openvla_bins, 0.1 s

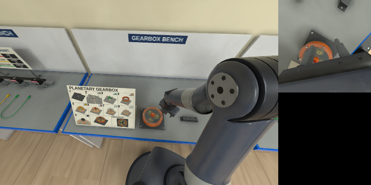R 184 131 701, 10 49 86, 68 60 -42, 58. Base. Camera 751, 0 -61 -80

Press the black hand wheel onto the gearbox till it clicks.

146 123 134 133 138 133 135 128 128 128
